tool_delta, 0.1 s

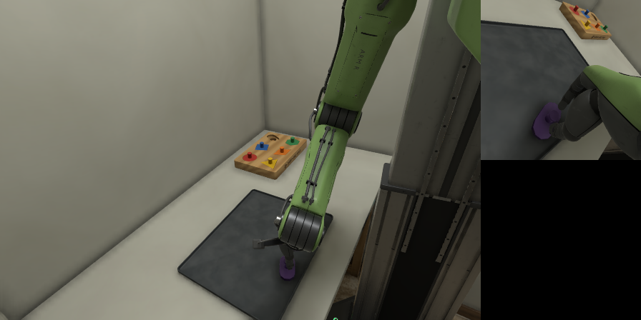R 70 578 459, 2 100 -4, 3 4 100, 14, tips 15 26 125, 15 68 125, 6 44 74, -10 40 66. Base. Camera 632, -5 52 85, 100 9 0

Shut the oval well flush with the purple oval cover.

R500502502499500500499t500500500i500500500m500500500r500500500 B500500500
